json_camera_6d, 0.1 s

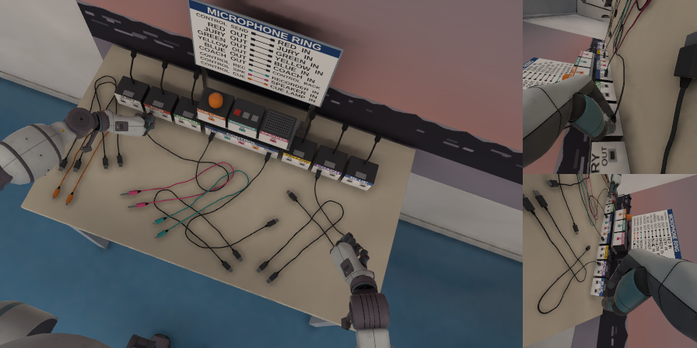R 274 212 1289, 49 -19 85, -65 -73 21, 11, tips 21 36 153, 23 81 155, 8 54 93. L -394 -193 1565, 27 -38 88, -95 -23 19, 2, tips 17 -41 153, 24 -72 155, 9 -56 78. Base. Camera 1477, 7 -34 -94
{"right": {"position": [0.274, 0.212, 1.289], "rotation": [-0.586, 0.653, 0.480, -0.648, -0.733, 0.207], "gripper": 0.011, "thumb": [0.021, 0.036, 0.153], "index": [0.023, 0.081, 0.155], "middle": [0.008, 0.054, 0.093]}, "left": {"position": [-0.394, -0.193, 1.565], "rotation": [-0.130, 0.896, 0.425, -0.953, -0.231, 0.194], "gripper": 0.002, "thumb": [0.017, -0.041, 0.153], "index": [0.024, -0.072, 0.155], "middle": [0.009, -0.056, 0.078]}, "base": [0.000, 0.000, 0.000]}

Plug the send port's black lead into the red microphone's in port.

{"right": {"position": [0.274, 0.211, 1.289], "rotation": [-0.586, 0.653, 0.480, -0.648, -0.733, 0.207], "gripper": 0.011, "thumb": [0.021, 0.036, 0.153], "index": [0.023, 0.080, 0.155], "middle": [0.008, 0.055, 0.092]}, "left": {"position": [-0.392, -0.197, 1.566], "rotation": [-0.129, 0.896, 0.425, -0.954, -0.229, 0.193], "gripper": 0.000, "thumb": [0.019, -0.050, 0.150], "index": [0.025, -0.063, 0.152], "middle": [0.009, -0.056, 0.078]}, "base": [0.000, 0.000, 0.000]}
